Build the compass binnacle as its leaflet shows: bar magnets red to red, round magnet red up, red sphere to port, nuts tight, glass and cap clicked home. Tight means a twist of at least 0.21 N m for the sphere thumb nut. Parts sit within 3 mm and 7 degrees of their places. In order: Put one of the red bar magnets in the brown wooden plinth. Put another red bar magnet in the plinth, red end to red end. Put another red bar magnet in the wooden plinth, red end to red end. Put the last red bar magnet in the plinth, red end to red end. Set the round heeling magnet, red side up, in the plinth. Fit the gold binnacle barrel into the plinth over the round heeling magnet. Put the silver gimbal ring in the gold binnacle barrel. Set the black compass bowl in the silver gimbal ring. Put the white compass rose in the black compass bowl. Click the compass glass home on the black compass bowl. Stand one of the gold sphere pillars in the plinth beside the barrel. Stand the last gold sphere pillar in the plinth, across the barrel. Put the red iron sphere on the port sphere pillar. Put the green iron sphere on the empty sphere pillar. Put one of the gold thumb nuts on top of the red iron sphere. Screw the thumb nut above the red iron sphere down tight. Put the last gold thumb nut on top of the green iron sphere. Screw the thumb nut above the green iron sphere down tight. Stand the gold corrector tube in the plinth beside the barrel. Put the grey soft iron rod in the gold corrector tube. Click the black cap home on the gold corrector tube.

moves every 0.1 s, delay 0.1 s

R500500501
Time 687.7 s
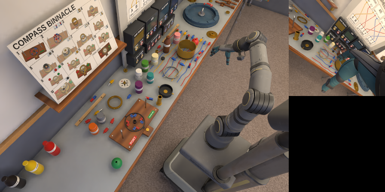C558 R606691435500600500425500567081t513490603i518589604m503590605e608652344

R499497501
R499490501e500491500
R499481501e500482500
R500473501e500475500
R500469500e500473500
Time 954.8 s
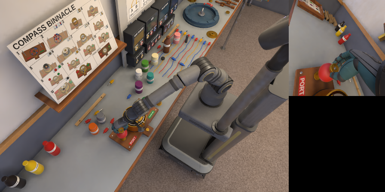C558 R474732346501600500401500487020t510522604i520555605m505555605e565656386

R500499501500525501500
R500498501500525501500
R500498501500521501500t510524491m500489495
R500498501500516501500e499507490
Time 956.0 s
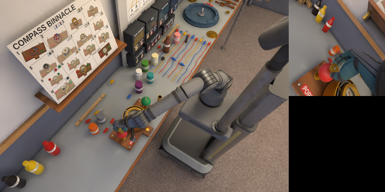C558 R474732346500600500407500536020t508523604i520555605m505555605e566661374

R500499501500509500500
R500499501500498500500
Rt515525491
hold
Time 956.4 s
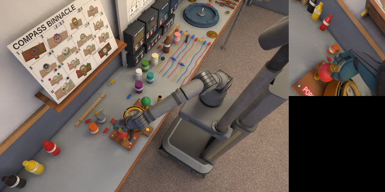C558 R474732347500600500408500540020t508523604i520555605m505555605e566662373

hold
hold
R500499500500508500500
R500499499500515500500t515525490i497488496
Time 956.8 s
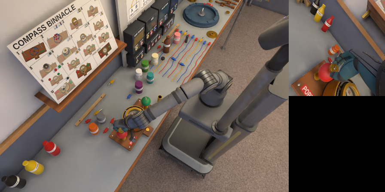C558 R474732347500600500407500538020t509522604i520555605m505555605e566661374

R500499499500515500500
hold
hold
hold
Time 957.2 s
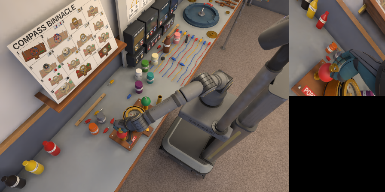C558 R474732347500600500413500549020t509522604i520555605m505555605e565664372

hold
R500499501500500500500
hold
hold
hold
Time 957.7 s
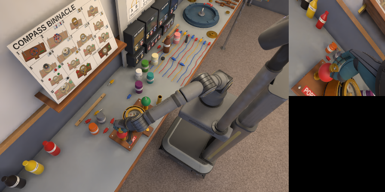C558 R474732347500600500413500549020t509522604i520555605m505555605e565664372

Rt512522493i498490497m499490496
R500499500t506509498i499496499m500496499
R500499500499502500500t500499500i500501500m500501500
Ri500501500
R500499500t501498500i500502500m500502500
R500499500500501499500t502498500i500502500m500502500
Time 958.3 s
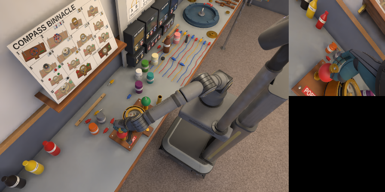C558 R474731346499600500413500550024t508520604i520557605m505557605e565664372

Rt502495500i500504500m500504500
R500500501t503491500i500509500m500509499
Rt503493500i500507500m500507500
Rt502496500
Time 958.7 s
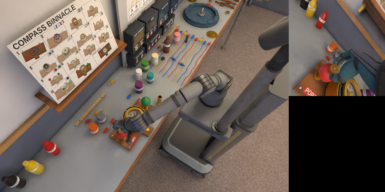C558 R474731346500600500414500550033t510516604i520561605m505562605e565665371

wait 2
R500499501t501501500
R500492502
R501483503
R504479513500499500500
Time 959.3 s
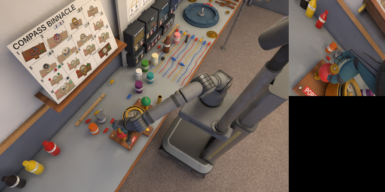C558 R474731346500600500414500550041t512512604i520566605m505566605e565665371

R508481524500498500500
R513488541500497500500
R517494554500496500500
R521500565500495500500
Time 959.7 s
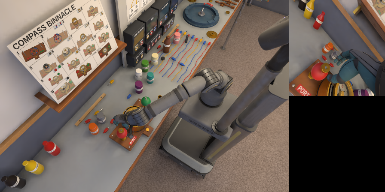C558 R475725352500600500413500549040t512513604i520566605m505566605e568658375

R523505572500494500500
R525507576500494500500
R526509577500494500500
R526509578500494499500
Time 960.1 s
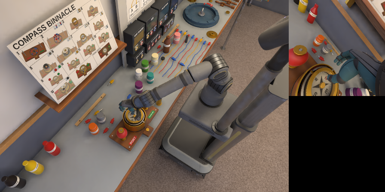C558 R482726374500600500410500543040t512513604i520566605m505566605e576648386

R526509578500494499500
R526509577500494499500
R526509576500494500500
R524508572500495500500
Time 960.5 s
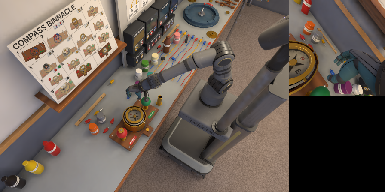C558 R490729399500600500407500537040t512513604i520566605m505566605e583642397

R522507567500495500500
R519506558500496500500
R516505549500496500500
R511503534
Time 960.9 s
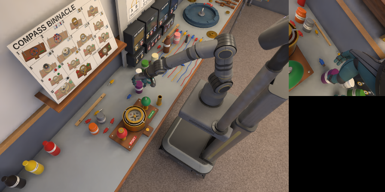C558 R497732421500600499405500531040t512513604i520566605m505566605e587641405

R506502520
hold
hold
hold
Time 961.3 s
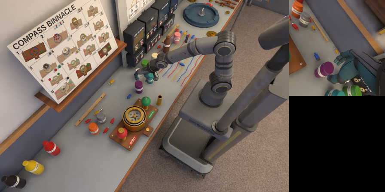C558 R500733429500600499404500529040t512513604i520566605m505566605e588641409

hold
B499498500
B497488500
B494474500
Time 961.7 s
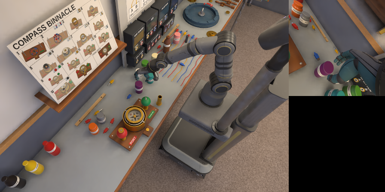C558 R500733430500600499404500529040t512513604i520566605m505566605e588641409

B491460500
B488450501
B487446501
B487447501
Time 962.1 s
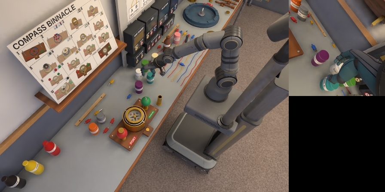C558 R512733441500600499404500529040t512513604i520566605m505566605e600640420

B489453500
B492464500
B495478500
hold
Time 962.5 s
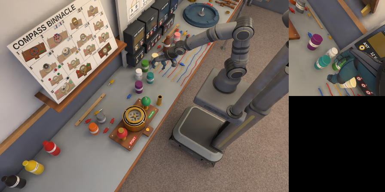C558 R527733455500600499404500529040t512513604i520566605m505566605e614641434

hold
R498500499
hold
hold
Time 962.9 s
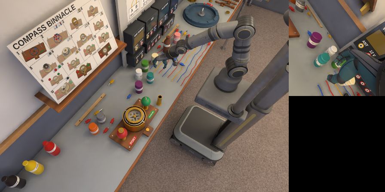C558 R528733456500600500404500529040t512513604i520566605m505566605e616641435

R504497513500499500500
R508495526500498500500
R513492542500497500500
R516490552500496500500
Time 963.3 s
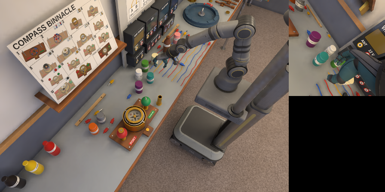C558 R529732459500600500404500528040t512513604i520566605m505566605e617640436

R519487563500495500500
R521486570500494500500
R523485575500493500500
R524485577500493501500
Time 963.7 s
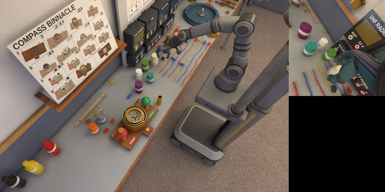C558 R535729477501600499403501524040t512513604i520566605m505566605e618640441

R524485578500493501500
R524485578501493501500
R525485578501493500500
R525488578501493500500
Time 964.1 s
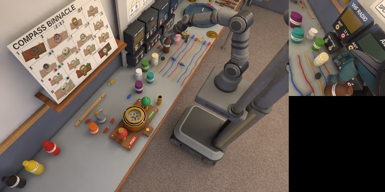C558 R542724502500600499401500516040t512513604i520566605m505566605e616643450

R525498577500494500500
R524513573500494500500
R520534561500495500500
R515552547501496500500
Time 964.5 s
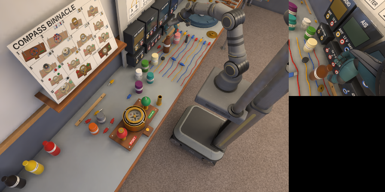C558 R550722527500600499400500509040t513513604i520566605m505566605e613650464

R509562529
R505564515
R502558506
R501548502
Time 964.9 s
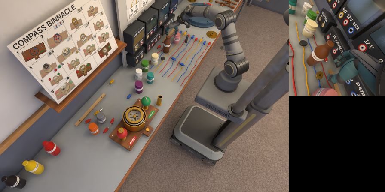C558 R553740539500600499400500505040t513513604i520566605m505566605e610661477

R500531500
hold
hold
hold
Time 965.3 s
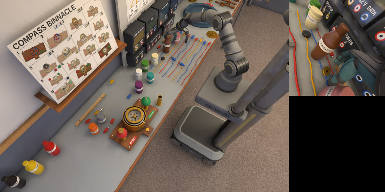C558 R554753540500600500400500505040t513513604i520566605m505566605e610666481

hold
R500500500
hold
hold
R500500499
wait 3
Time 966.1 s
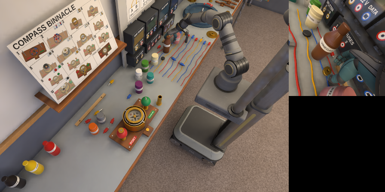C558 R554753539500600500400500505040t513513604i520566605m505566605e610666481

R499506500
R499512499e496506503
R499519499e495509505
R500521500
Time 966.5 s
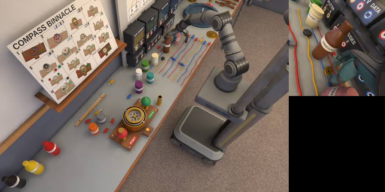C558 R553755539500600500400500505040t513513604i520566605m505566605e609667481

R500520500
R501517500
R500511500
hold
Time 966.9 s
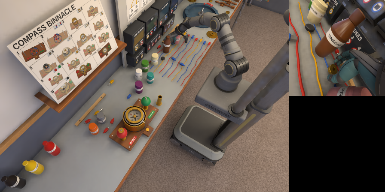C558 R553762539500600500400500505040t513513604i520566605m505566605e608670483

hold
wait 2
Rt500505500i500495500m500495500
hold
Rm500495500
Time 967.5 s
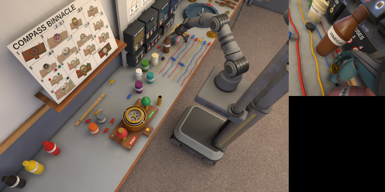C558 R553763539500600500400500505039t513513604i520565605m505565605e608671484

Rt500503500i500496500m500495500
Rt500503500i500496500m500495500
Ri500496500m500495500
Rt500503500i500496500m500495500
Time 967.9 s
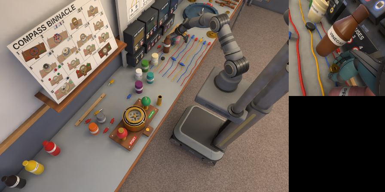C558 R553763539500600500400500505028t513518604i520559605m505559605e608671484

Rt500499501i500496501m501500500
Ri500496500
Rt500504500i500499500m500497499
Rt501511497i499498498m499494498
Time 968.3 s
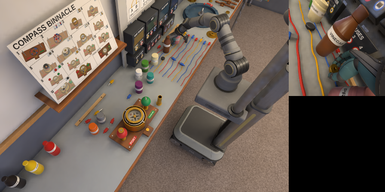C558 R553762539500600500400500505026t513517605i520555606m506557606e608671484

Rt501511498
R500493500t501508498m500496499
R500481500t500508498i500496499m500495498
R500468500t500510498i500495499m500494498
